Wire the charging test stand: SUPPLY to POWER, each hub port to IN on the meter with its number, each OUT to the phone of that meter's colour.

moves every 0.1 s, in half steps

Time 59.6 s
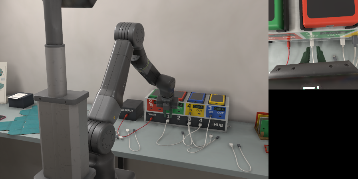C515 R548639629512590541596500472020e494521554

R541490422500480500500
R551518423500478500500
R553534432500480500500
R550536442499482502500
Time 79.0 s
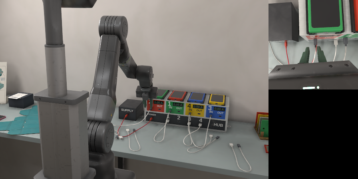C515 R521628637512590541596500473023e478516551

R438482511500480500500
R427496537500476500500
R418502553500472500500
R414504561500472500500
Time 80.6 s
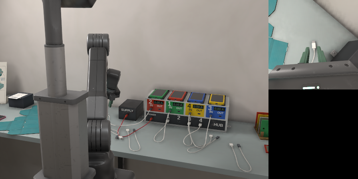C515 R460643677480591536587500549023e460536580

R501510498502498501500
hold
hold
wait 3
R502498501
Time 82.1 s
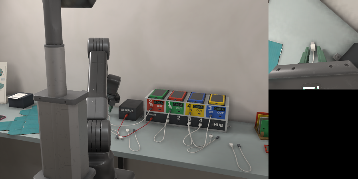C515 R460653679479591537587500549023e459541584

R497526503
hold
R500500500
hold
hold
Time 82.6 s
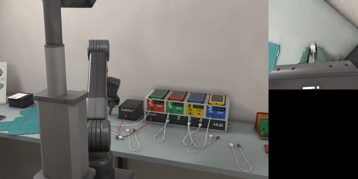C515 R459655680479591537587500549023e459543586

R501498498500500500477
hold
hold
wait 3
R501496496
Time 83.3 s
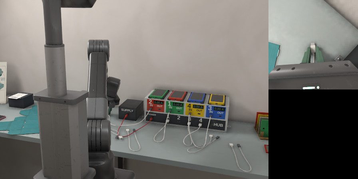C515 R459655680479591537587500549015e459543586

R505486491
R511472484500502500500
R518452474500504500500
R525436464500508500500
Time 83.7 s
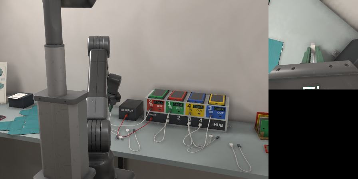C515 R462648676480591538588500547015e460539582

R534422454500510500500
R545420446499512502500
R554426443498514501500
R563434441498516499500
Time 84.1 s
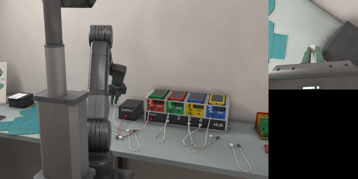C515 R472631664483591539593501538015e464526569

R570446439500516500500
R576456439500518500500
R582468438500520500500
R586476439500520500500
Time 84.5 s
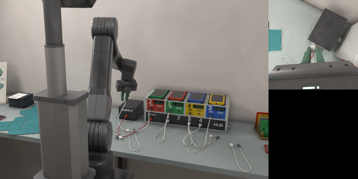C515 R489623651489590541597501525015e469517556

R590488441498520499500
R591496443499522498500
R593504446501522498500
R593506444500522500500
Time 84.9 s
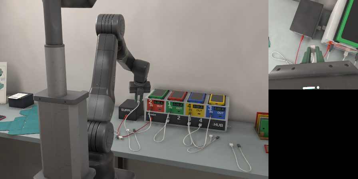C515 R509623639496591542600501509015e475514548

R593510444500522500500
R593510446500520500500
R593510446498520499500
R593510446499522498500
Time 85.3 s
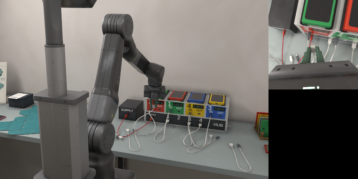C515 R530625627502591542600501493015e483514545

R592512447501522498500
R591516451500522500500
R587528465500520500500
R578540481501518498500
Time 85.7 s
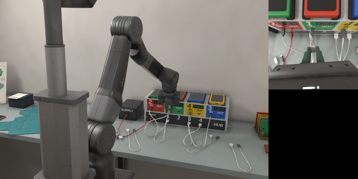C515 R549630618509591541597501478015e491516545

R563550499501514498500
R548554514500512500500
R535556525500508500500
R523552529501506498500
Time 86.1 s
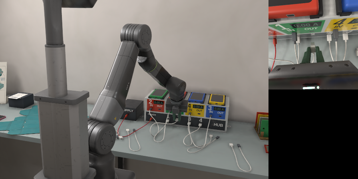C515 R560643622512591540595501470015e501524553

R513542527
R507528521
R502514509500500500500
hold
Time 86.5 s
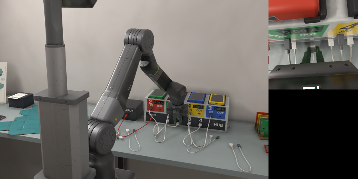C515 R561648626513591540595501469015e504529559

hold
hold
R498498499
R496498501
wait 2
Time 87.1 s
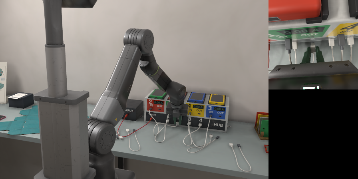C515 R561648626513591540595501469015e504529559

hold
R499498504
R501498511499502498500
R505498518
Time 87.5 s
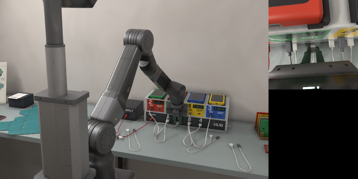C515 R561648627513591540595500468015e503529560

R506498523
R507498525
R508498529
R507498527504500499500
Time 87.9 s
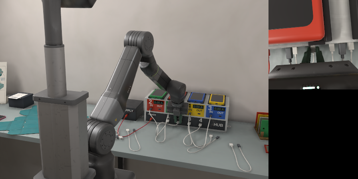C515 R562648630513592537595500468015e504531562

hold
R503498511
R498498499
R497498497
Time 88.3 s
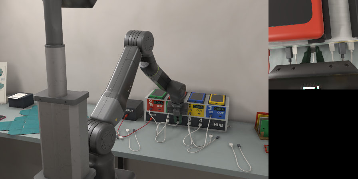C515 R562648630513591539595500468015e504531562

hold
hold
R496498499500500500510
R496498499500500500506
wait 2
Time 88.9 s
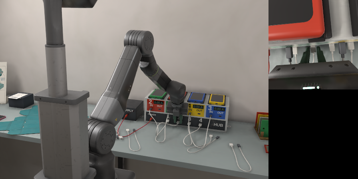C515 R562648630514591539595500468020e504531562

R499494498
R498484493
R496470486
R495450474
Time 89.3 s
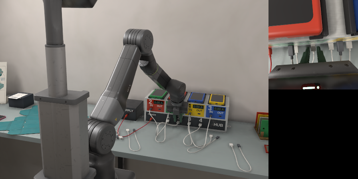C515 R562645628513591540595500468021e503528559

R501436461500498500500
R517430447
R535434435500498500500
R555450431
